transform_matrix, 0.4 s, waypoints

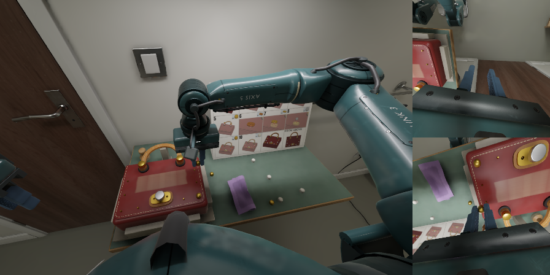R 381 -37 132, 0 0 -100, -1 100 0, 13. L 306 350 173, 0 1 -100, 16 99 1, 30. Base. Head -10 43. Camera 111 -14 482, 72 -13 -68, -18 -98 0
right matrix: -1.000 -0.008 -0.002 0.381 -0.008 1.000 -0.005 -0.037 0.002 -0.005 -1.000 0.132; gripper: 0.013
left matrix: -0.987 0.162 0.003 0.306 0.162 0.987 0.009 0.350 -0.002 0.009 -1.000 0.173; gripper: 0.030
base: 0.000 0.000 0.000
head: -0.176 0.751

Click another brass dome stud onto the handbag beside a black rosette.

right matrix: -1.000 -0.009 -0.001 0.380 -0.009 1.000 0.000 -0.023 0.001 0.000 -1.000 0.136; gripper: 0.000
left matrix: -0.987 0.162 0.003 0.306 0.162 0.987 0.008 0.350 -0.002 0.009 -1.000 0.173
